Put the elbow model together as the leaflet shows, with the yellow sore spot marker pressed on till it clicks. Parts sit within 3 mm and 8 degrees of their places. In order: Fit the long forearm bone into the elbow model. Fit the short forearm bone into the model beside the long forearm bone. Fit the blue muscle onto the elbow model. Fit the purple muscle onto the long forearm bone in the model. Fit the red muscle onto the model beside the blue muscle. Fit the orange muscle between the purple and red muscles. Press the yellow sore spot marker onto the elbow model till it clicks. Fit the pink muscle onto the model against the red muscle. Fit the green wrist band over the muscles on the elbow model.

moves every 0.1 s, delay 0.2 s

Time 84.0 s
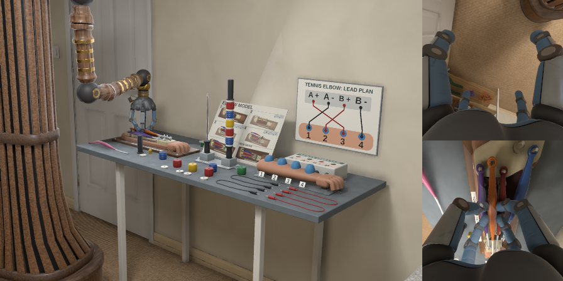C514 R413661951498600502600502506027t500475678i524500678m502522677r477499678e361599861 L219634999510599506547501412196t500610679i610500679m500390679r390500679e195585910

R500503499500500500500t500497500i502499499m499503500r497501500
Rt500495501i504499500m499505501r495501501
Rt500495501r494501501
R500500499t500495501m499505502
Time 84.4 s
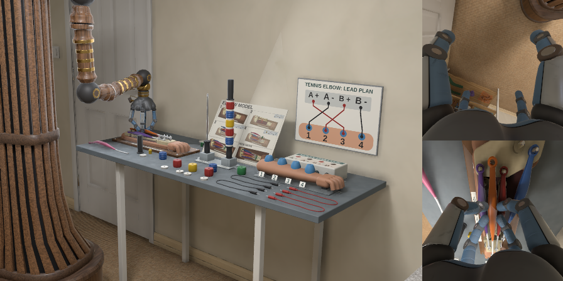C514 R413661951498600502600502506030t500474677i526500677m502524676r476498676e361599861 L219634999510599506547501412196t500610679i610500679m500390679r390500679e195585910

R500492497500499500500t500495501m500505502r495501501
R501483495500495500500m500505502r496501501
R505479487500483500500t500500501i501500501r498500501
R508481479501471499500i502500501
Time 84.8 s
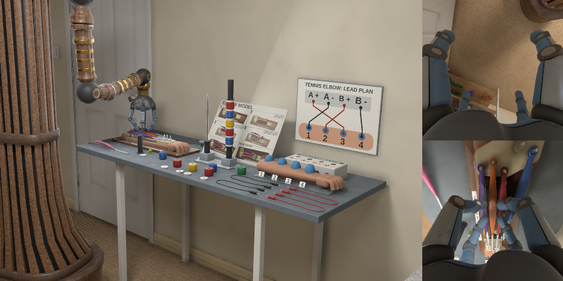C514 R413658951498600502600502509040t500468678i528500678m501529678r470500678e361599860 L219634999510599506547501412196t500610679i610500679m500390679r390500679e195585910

R509485473501465499500m499501500r500500501
R509489471500463499500
R511492471499463499500
R511493470499462499500e489500494
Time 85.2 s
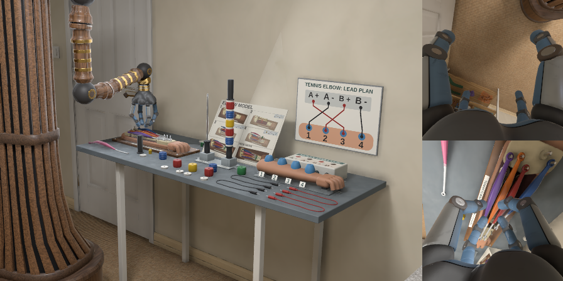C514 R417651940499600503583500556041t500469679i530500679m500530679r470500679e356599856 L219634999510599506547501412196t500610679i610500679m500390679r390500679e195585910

R511494469500462499500
R513495466500462499500r499500500
R513497464499462499500
R513500464499462499500
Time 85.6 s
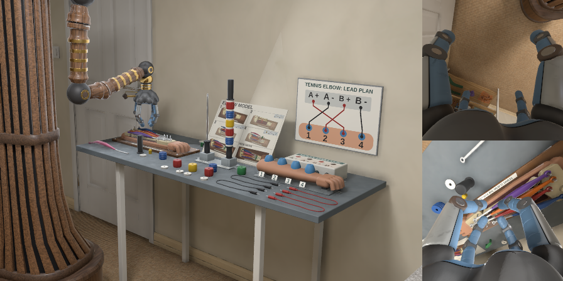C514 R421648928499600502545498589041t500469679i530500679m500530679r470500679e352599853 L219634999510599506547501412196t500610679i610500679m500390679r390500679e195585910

R512503466499462499500
R510505469499461499500
R508509472499462499500
R506514479499470499500
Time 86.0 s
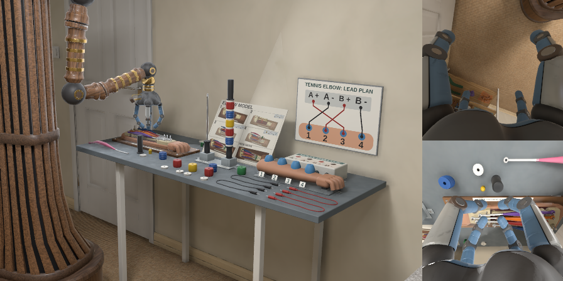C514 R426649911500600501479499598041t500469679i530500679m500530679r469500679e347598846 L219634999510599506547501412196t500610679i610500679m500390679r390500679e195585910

R503515486500479499500
R501509493500490500500
R501502497
hold
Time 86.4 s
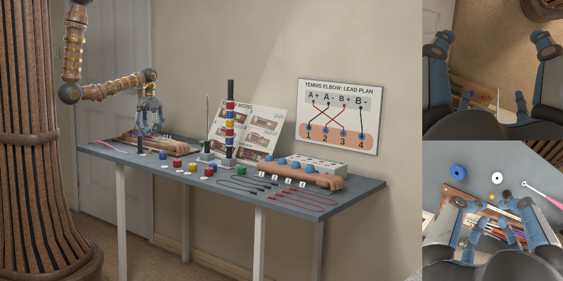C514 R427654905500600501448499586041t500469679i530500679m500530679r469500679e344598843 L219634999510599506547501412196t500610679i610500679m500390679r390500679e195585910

hold
Rt500504500i496500500m500497500r504500500
Rt500505500i495500500m500496500r505500500
Rt500505500i495500500m500496500r505500500
Rt500504500i495500500m500496500r505500500
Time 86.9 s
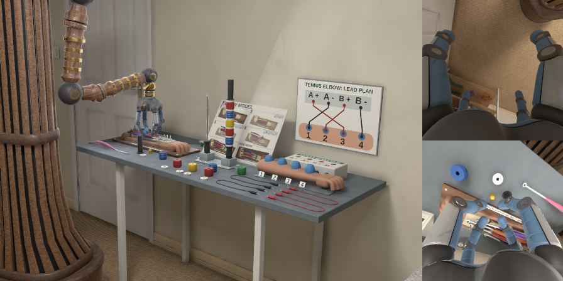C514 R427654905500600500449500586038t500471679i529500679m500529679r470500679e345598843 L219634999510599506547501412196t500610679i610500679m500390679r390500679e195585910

Rt500502499i497500499m500498499r503500499
Rt500509496i487500494m500487494r513500494
R500504499t500501500i499500500m500498500r502500500
R501515499t500504498i493500497m500494497r506500497
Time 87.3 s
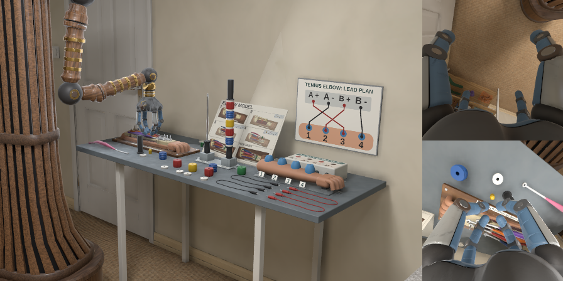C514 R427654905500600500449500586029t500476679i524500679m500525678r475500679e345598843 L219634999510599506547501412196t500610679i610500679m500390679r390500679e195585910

R501525498t500496502i505500503m500506503r495500503
R501530498m500503503
R500532498t500497502
R500532499500500499500
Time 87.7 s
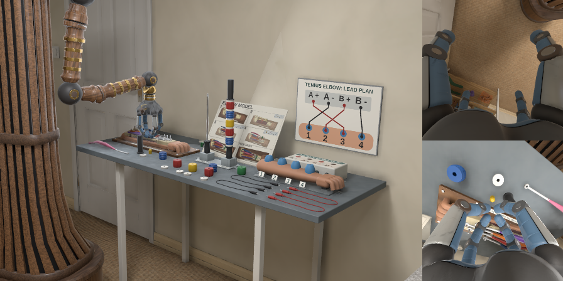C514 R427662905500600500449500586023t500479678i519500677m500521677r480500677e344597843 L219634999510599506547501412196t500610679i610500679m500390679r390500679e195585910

R500529499
R501522499
R501515499
R500507499
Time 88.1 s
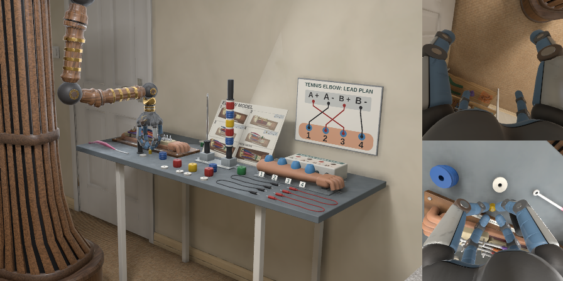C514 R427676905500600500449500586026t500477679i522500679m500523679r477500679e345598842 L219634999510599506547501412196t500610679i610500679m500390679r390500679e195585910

hold
hold
Rr498501501
hold
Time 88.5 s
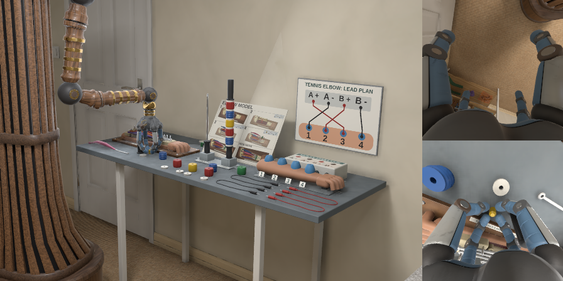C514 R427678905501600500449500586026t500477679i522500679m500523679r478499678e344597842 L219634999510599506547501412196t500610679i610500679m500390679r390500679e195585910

R501501499
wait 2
Rt500501500i499500500m500498499r499501501
Rt500505500i495500500m500494500r503501501
Rr504500501
Rt500505500i495500500m500494500r504500500
Rt500505500i494500500m500494499r506500500
